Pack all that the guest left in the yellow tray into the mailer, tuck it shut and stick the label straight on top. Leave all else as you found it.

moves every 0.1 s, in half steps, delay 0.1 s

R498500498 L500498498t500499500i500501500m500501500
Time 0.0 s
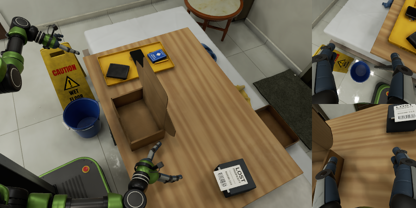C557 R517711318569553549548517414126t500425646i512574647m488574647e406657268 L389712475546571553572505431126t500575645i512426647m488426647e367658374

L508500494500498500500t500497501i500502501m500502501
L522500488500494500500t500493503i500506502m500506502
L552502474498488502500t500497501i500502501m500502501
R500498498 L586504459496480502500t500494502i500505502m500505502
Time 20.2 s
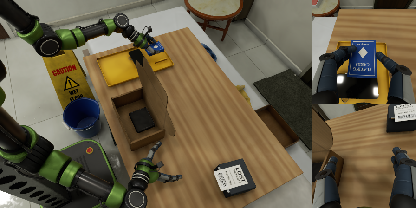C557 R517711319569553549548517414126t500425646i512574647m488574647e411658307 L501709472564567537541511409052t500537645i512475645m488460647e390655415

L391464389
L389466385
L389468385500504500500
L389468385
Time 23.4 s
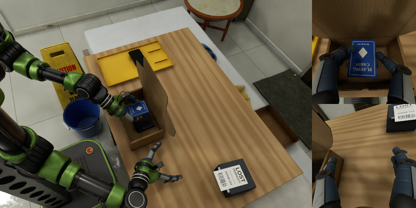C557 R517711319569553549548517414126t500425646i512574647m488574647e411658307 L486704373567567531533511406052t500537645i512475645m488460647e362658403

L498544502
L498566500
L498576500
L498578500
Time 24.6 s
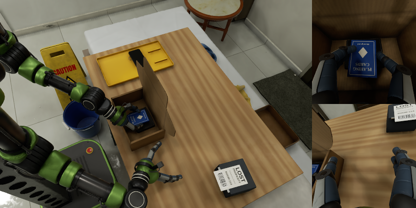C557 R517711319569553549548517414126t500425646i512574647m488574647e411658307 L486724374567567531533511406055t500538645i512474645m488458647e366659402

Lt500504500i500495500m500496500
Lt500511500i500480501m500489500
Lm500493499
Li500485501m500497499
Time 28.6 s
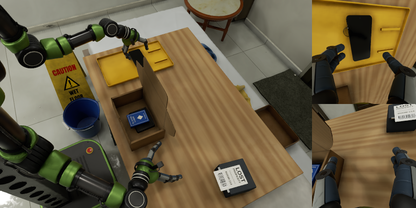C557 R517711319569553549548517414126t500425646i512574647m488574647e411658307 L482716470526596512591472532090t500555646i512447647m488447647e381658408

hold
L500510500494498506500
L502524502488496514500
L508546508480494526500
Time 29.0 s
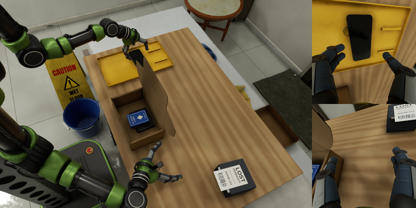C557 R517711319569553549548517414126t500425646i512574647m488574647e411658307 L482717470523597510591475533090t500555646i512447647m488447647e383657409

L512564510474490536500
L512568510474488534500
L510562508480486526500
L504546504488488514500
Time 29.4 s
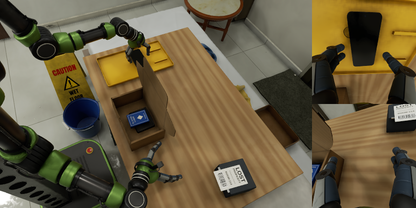C557 R518711319569554549548517414126t500425646i512574647m488574647e411658307 L484729471504600496591498541090t500555646i512447647m488447647e395653418

L502528502496490506500t500497500i500504500m500503500
L500516500t500489500i500512500m500511500
Lt500489500i500512500m500511500
Lt500489500i500512500m500511500
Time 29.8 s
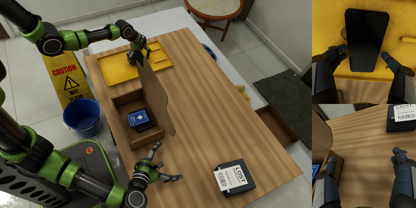C557 R517711319569553549548517414126t500425646i512574647m488574647e411658307 L484732471502600495590500545072t500545646i512456646m488456647e398652420

Lt500489500i500511500m500511500
Lt500497499i500503500m500502499
Lt500490499i500508500m500507499
L498502500t500484497i500514499m500513498
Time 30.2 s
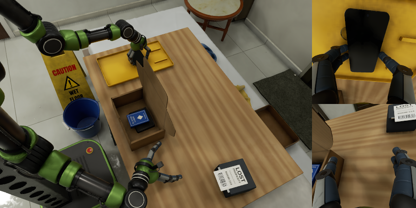C557 R517711319569553549548517414126t500425646i512574647m488574647e411658307 L484732471502600495589500545069t500543645i512456646m488457647e398652420

Lt500484498
Lt500482497i500518498m500517498
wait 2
L498492500500504498500
L498480500500506498500
L498456500500512498500
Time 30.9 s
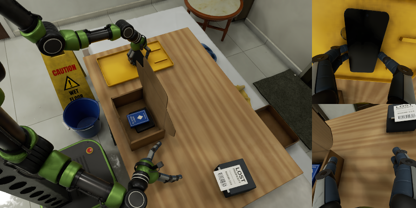C557 R517711319569553549548517414126t500425646i512574647m488574647e411658307 L484732471502600495590501544067t500542645i512457646m488457646e398652420

L498432498500514498500
L494406490502518500500
L486396476504524500500
L468414446506540502500
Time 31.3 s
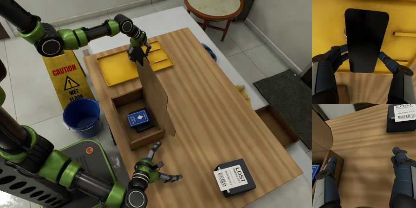C557 R517711319569553549548517414126t500425646i512574647m488574647e411658307 L484721471502600496593500536067t500542645i512457646m488458646e395653418

L451440418510560504500
L439464398512574504500
L435474391512580504500
L433478387512582504500
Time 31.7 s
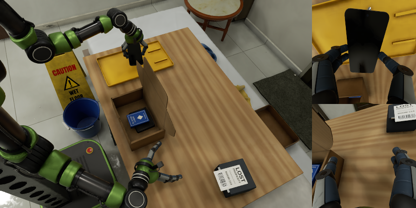C557 R517711319569553549548517414126t500425646i512574647m488574647e411658307 L475711456500600502600500499067t500542645i512457646m488458646e384657409

L433478385512584504500
L433478385514584504500
L433478387514584504500
L433480387514582506500
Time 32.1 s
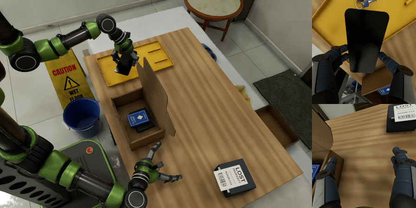C557 R517711319569553549548517414126t500425646i512574647m488574647e411658307 L466708440500600510591504459067t500542645i512457646m488458646e372659401

L433480387512582506500
L443482386512584506500
L455484388512584506500
L477486392512584504500
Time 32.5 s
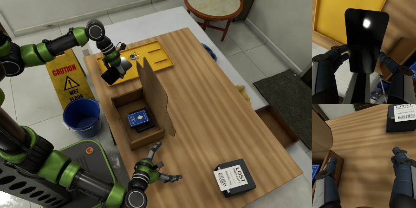C557 R517711319569553549548517414126t500425646i512574647m488574647e411658307 L455704420504598518558512420067t500542645i512457646m488458646e361658397

L499490396512582504500
L527494398512582504500
L551498402514582506500
L571498403514584506500
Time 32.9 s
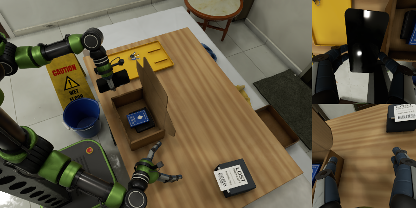C557 R517711319569553549548517414126t500425646i512574647m488574647e411658307 L456703405510597522522519404067t500542645i512457646m488458646e364658400

L581498405514584506500
L587498403512584504500
L587500405512582504500
L585500407512580504500
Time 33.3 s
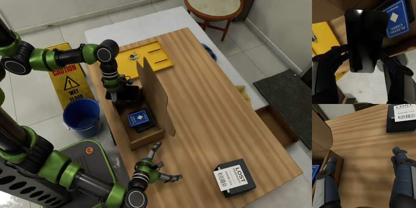C557 R518711319569554549548517414126t500425646i512574647m488574647e411658307 L472703388519595523470528409067t500542645i512457646m488458646e381658399

L579498415512574504500
L563498431508560502500
L546498452506544502500
L526498472
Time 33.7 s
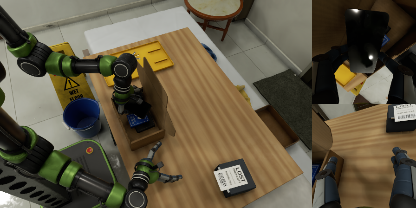C557 R518711318569553549548517414126t500425646i512574647m488574647e411658307 L484704376525595520439532428067t500542645i512457646m488458646e396655395

L510496488502512500500
L502496496500504500500
L498496500
hold
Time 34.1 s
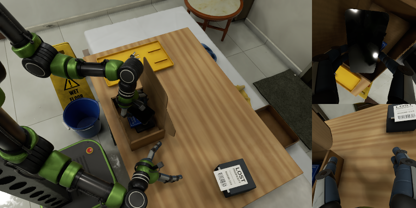C557 R517711318569553549548517414126t500425646i512574647m488574647e411658307 L485703374526595520435532431067t500542645i512457646m488458646e398654394

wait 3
L496498502
hold
L496498502
hold
hold
L496512500500500502500
L496528500502500508500
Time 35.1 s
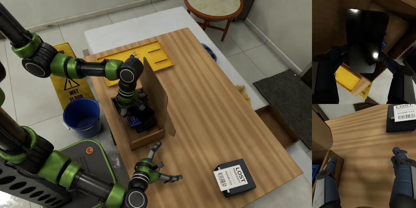C557 R517711318569553549548517414126t500425646i512574647m488574647e411658307 L485703374526595520435532431067t500542645i512457646m488458646e398654394

L496552500504500514500
L496568498504500518500
L496572498502502516500
L496562498502502512500
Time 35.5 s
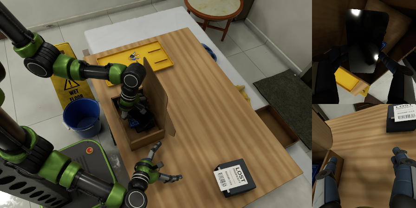C557 R517711318569553549548517414126t500425646i512574647m488574647e411658307 L485714374517596521432527432067t500542645i512457646m488458646e403652393

L496544500
L498528500t500486499i500512499m500512499
L496516500t500495500i500504500m500504500
Lt500501500i500499500m500499500
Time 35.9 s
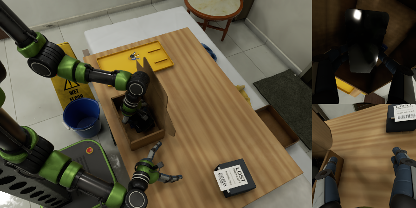C557 R517711318569553549548517414126t500425646i512574647m488574647e411658307 L485720374515596522431526433068t500543645i512457646m488458647e405651392

Lt500502500i500498500m500498500
Lt500503500i500497500m500497500
Lt500504500i500496500m500496500
Lt500508500i500495500m500495500
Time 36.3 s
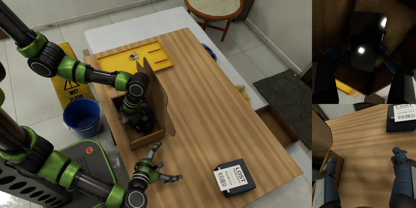C557 R517711318569553549548517414126t500425646i512574647m488574647e411658307 L485720374515596522431526432071t500544645i512455647m488455647e405651392

Lt500509500
Lt500509500
Lt500507500
Lt500504500
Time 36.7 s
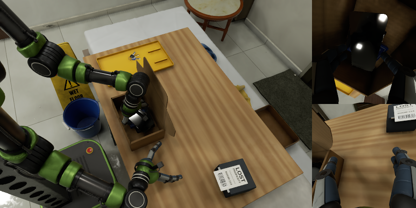C557 R517711318569553549548517414126t500425646i512574647m488574647e411658307 L485720374515597522431526432084t500552645i512451646m488451647e405652392

Lt500501500
Lt500499500
Lt500498500
hold
Lt500497501
hold
L498490502500500498500t500497501
L498472502498500494500t500497500
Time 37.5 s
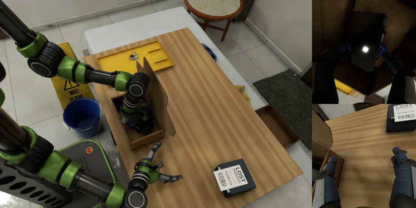C557 R517711318569553549548517414126t500425646i512574647m488574647e411658307 L484720374515596522431526433083t500551646i512451646m488451647e404652392

L494446506496498486500t500493500i500509500m500508500
L488416514494494478500t500489499i500512500m500512500
L474410542494482474500t500489500i500512500m500512500
L455428582492464478500t500488500i500511500m500511500
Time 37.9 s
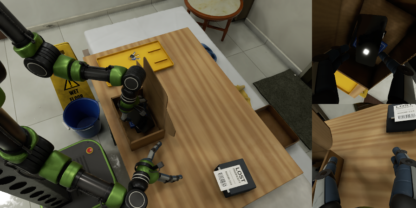C557 R518711318569553549548517414126t500425646i512574647m488574647e411658307 L484709376524595520436531429064t500542645i512461647m488461647e397654395

L435456621490446482500t500495500i500505500m500505500
L423476647488434486500t500495500i500504500m500504500
L417488659488430486500i500502500m500503500
L417492663488428488500t500491498i500507499m500507499
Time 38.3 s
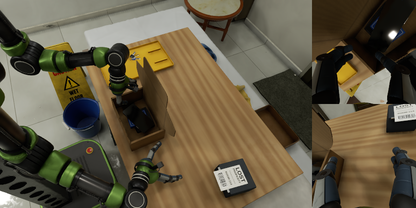C557 R517711319569553549548517414126t500425646i512574647m488574647e411658307 L473704398526594521465530411051t500535646i512467647m488467647e379658400

L423498665488426488500t500497500i500502500m500502500
L439502664488426488500t500501500m500499500
L461512666488426488500t500503501i500498501
L487522668488426488500
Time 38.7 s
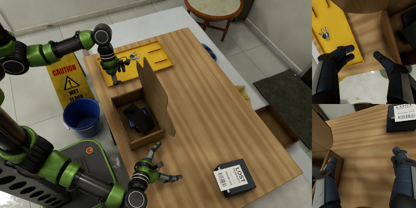C557 R517711319569553549548517414126t500425646i512574647m488574647e411658307 L462704428522595524511522403047t500533646i512469647m488468646e369659400

L511532670488426490500i500499500
L533538672488426488500
L545542672488426488500
L549542668488428488500
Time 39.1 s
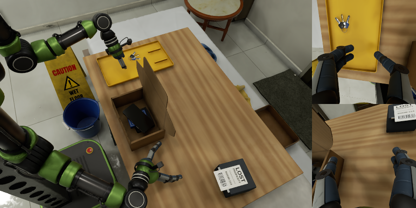C557 R517711319569553549548517414126t500425646i512574647m488574647e411658307 L466710452518595524546514412048t500533646i512468647m488468646e377658405

L545538648490438490500
L535528614492452492500
L523518574496468494500
L512508538
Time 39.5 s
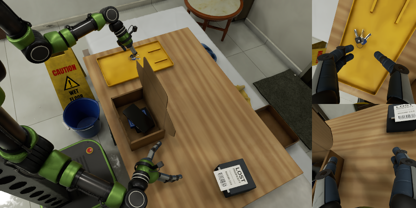C557 R517711319569553549548517414126t500425646i512574647m488574647e411658307 L473715473515596524572506430048t500533646i512468647m488468646e386656415

hold
hold
L500500500500500500500
hold
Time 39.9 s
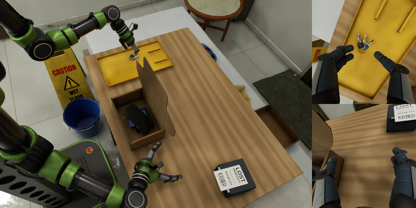C557 R517711319569553549548517414126t500425646i512574647m488574647e411658307 L473716474515596524573506432048t500533646i512468647m488468646e387656416

hold
L502510502496498504500
L504524508492496508500
L508548516484494516500
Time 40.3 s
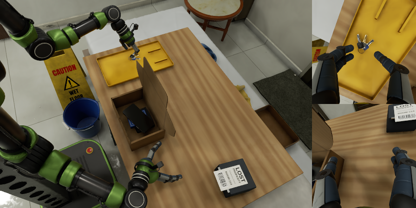C557 R517711319569553549548517414126t500425646i512574647m488574647e411658307 L474717475513597523573506432048t500533646i512468647m488468646e389655417

L512568522476492520500
L512572522474492522500
L510562518476494522500
L504544510482498518500
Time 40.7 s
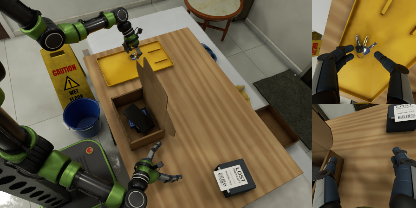C557 R517711319569554549548517414126t500425646i512574647m488574647e411658307 L476730478499600509575506434048t500533646i512468647m488468646e400649428

L502526506488500512500t500495500i500504500m500504500
L498512500i500505500m500505500
L496508500t500495500i500505500
Lt500495500i500505500m500505500
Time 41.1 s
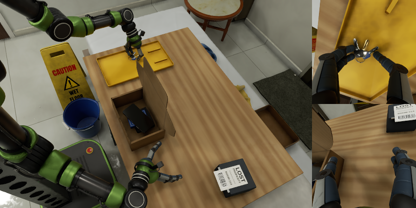C557 R517711318569553549548517414126t500425646i512574647m488574647e411658307 L476731479496600505575506434041t500530646i512472647m488472646e405645433

Lt500495500i500505500m500505500
Lt500495500i500505500m500505500
Lt500495500i500505500m500505500
Lt500495500i500501500m500499500
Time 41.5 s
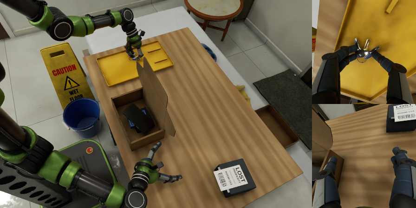C557 R517711318569553549548517414126t500425646i512574647m488574647e411658307 L476731479496600504575506434033t500527646i512477647m488476647e406645433

Lt500495500m500499500
L496506498498500500500t500497499i500503499m500503499
L494508498498500498500t500493498i500507498m500507499
L494508500496500496500
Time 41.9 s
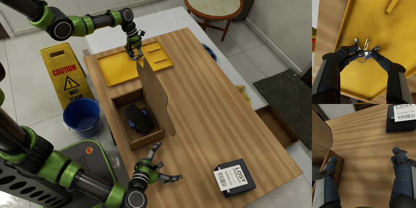C557 R517711319569553549548517414126t500425646i512574647m488574647e411658307 L476732479497600503575505434030t500525645i512478646m488477646e406645434

L494508500496500494500t500492498i500507498m500507498
L494508498494500494500i500508498m500507498
L496508498t500491497m500507498
L496508498496500496500t500490497i500509498m500508498
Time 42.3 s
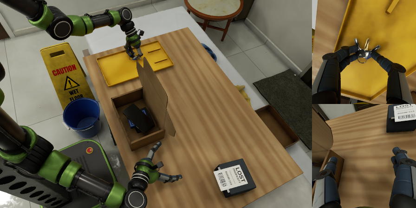C557 R517711319569553549548517414126t500425646i512574647m488574647e411658307 L476732479499600501575501434029t500525645i512478646m488478646e405645434

hold
Lt500488497i500510498m500509498
hold
hold
L498500496504500496500
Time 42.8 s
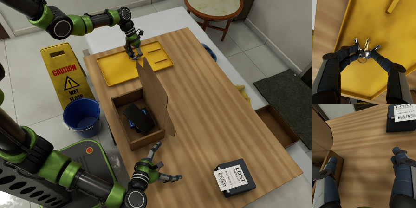C557 R517711319569553549548517414126t500425646i512574647m488574647e411658307 L476732479500600500575500434029t500524645i512478646m488479646e405645435

L496488496508500492500
L496462496514500486500
L496432494518500482500
L490406480516500484500t500493498i500508498m500505498
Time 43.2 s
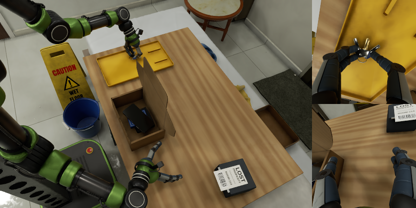C557 R518711319569554549548517414126t500425646i512574647m488574647e411658307 L476727479506600506575499434028t500524645i512478647m488479646e399649429

L484396458t500492498m500506498
L471412418502500498500t500491497i500509497m500507498
L461436382498502502500t500490497i500510497m500508498
L453456354496502504500t500489496i500511496m500509497
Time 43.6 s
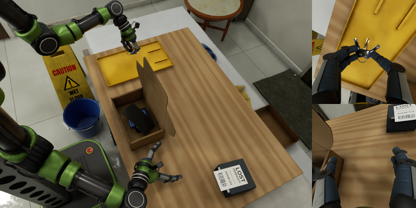C557 R517711319569553549548517414126t500425646i512574647m488574647e411658307 L472713469510599510575499434028t500524645i512478647m488479647e389655418

L449466342496504504500
L447468338494504504500i500511497
L447470338494504504500
L453472340494502504500
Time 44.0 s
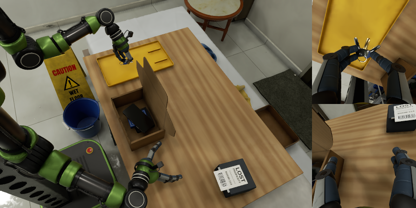C557 R517711319569553549548517414126t500425646i512574647m488574647e411658307 L464707443508599507573499432028t500523644i512478647m488479647e375658404

L463474342494502504500
L481478344494502506500
L501482348494504504500
L525488352494504504500
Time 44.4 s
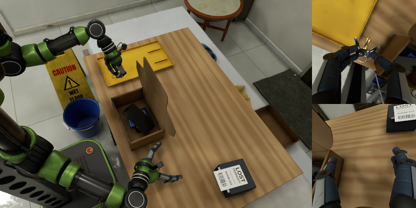C557 R517711319569553549548517414126t500425646i512574647m488574647e411658307 L461703414505600505572500431028t500523644i512478647m488479647e364658398

L547492354494504504500
L569496355494504504500
L583500355494502504500
L591500359494502504500
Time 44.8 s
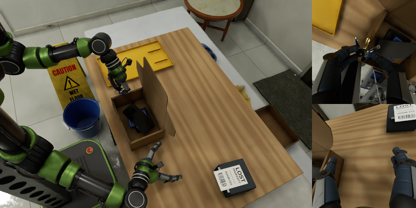C557 R517711319569553549548517414126t500425646i512574647m488574647e411658307 L471703391502600502571500430028t500523644i512478647m488479647e370659400

L589500367
L571500393496502502500
L551498422
L528498456
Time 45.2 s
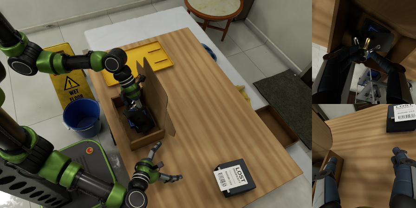C557 R518711318569553549548517414126t500425646i512574647m488574647e411658307 L483703374500600501571501429028t500523644i512478647m488479647e384657398

L512498480
Lt500493498i500507498m500506498
hold
hold
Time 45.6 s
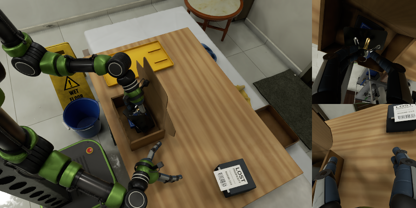C557 R517711319569553549548517414126t500425646i512574647m488574647e411658307 L484703372500600500570500429028t500523644i512478647m488479647e386657398

L500498500498500500500
hold
hold
hold
L498512502
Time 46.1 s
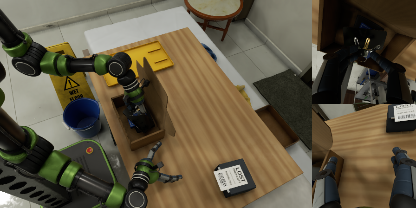C557 R517711318569553549548517414126t500425646i512574647m488574647e411658307 L484703372500600500570500429028t500523644i512478647m488479647e386657398

L498528502
L498554500
L498572500
L498574500
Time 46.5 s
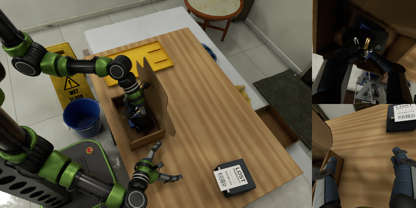C557 R517711318569553549548517414126t500425646i512574647m488574647e411658307 L484712372500600500570500429028t500523644i512478647m488479647e386657398

L498564500
L498546500t500492498i500508498m500507498
L498530500t500494498i500507498m500505498
Lt500498500i500502499m500501499
